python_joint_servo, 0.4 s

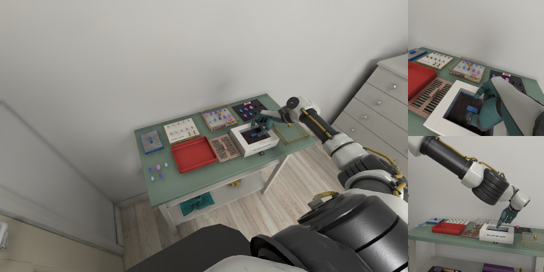R joints 5 58 76 92 -54 -10, 446 -506 80, 3 47 -88, 100 -7 0, 22, tips 15 21 124, 15 72 126, 6 43 74, -10 40 66, -22 39 59. Torso joints 393. Base. Camera 66 -42 691, 57 -29 -77, -45 -89 0
arm.servo_j([0.088, 1.018, 1.331, 1.605, -0.949, -0.182])
arm.gripper.move(0.022)
arm.move_thumb(0.015, 0.021, 0.124)
arm.move_index(0.015, 0.072, 0.126)
arm.move_middle(0.006, 0.043, 0.074)
arm.move_ring(-0.010, 0.040, 0.066)
arm.move_little(-0.022, 0.039, 0.059)
torso.move(0.393)
base.move(0.000, 0.000, 0.000)

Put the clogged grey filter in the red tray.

arm.servo_j([0.119, 0.951, 1.255, 1.573, -0.953, -0.245])
arm.gripper.move(0.009)
arm.move_thumb(0.015, 0.030, 0.124)
arm.move_index(0.015, 0.062, 0.126)
arm.move_little(-0.021, 0.039, 0.059)
